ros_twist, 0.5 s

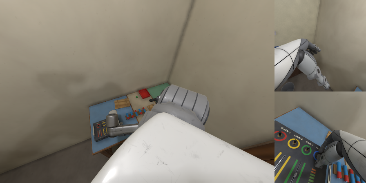R 467 -263 52, -1 -1 -100, 77 -64 0, 0, tips 18 39 122, 19 62 124, 7 47 80, -11 44 71. L 280 418 757, 50 -55 -67, -80 -59 -11, 104, tips 9 10 133, 25 -112 135, 7 -113 135, -11 -113 131. Base. Head -58 47. Camera 94 -64 823, 36 -57 -74, -84 -54 0

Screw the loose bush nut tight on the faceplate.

right_twist: {linear: {x: 0.001, y: 0.000, z: -0.017}, angular: {x: 0.00, y: 0.00, z: 0.78}}
right_gripper: {position: 0.000}
right_thumb: {thumb_x: 0.000, thumb_y: 0.000, thumb_z: 0.000}
right_index: {index_x: 0.000, index_y: 0.000, index_z: 0.000}
right_middle: {middle_x: 0.000, middle_y: 0.000, middle_z: 0.000}
right_ring: {ring_x: 0.000, ring_y: 0.000, ring_z: 0.000}
left_twist: {linear: {x: 0.001, y: -0.001, z: 0.000}, angular: {x: 0.00, y: 0.00, z: 0.00}}
left_gripper: {position: 0.104}
left_thumb: {thumb_x: 0.000, thumb_y: 0.000, thumb_z: 0.000}
left_index: {index_x: 0.000, index_y: 0.000, index_z: 0.000}
left_middle: {middle_x: 0.000, middle_y: 0.000, middle_z: 0.000}
left_ring: {ring_x: 0.000, ring_y: 0.000, ring_z: 0.000}
cmd_vel: {linear: {x: 0.000, y: 0.000}, angular: {z: 0.000}}
head: {pan: 0.00, tilt: 0.00}
